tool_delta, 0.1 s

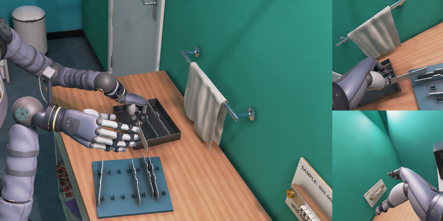R -48 691 858, 85 33 42, 51 -29 -81, 96, tips 15 -12 123, 21 106 124, 4 106 125, -13 107 122, -28 104 102. L -12 1080 1364, 15 98 -10, -88 9 -46, 0, tips 15 -40 124, 17 -52 126, 6 -45 63, -10 -42 56, -22 -41 51. Base. Camera 1227, 5 60 80, 100 -8 0

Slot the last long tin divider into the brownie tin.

R500500500500500500500 L449480495500499495500t501491496i501510496m500500500r500500500l501501500 B500500500
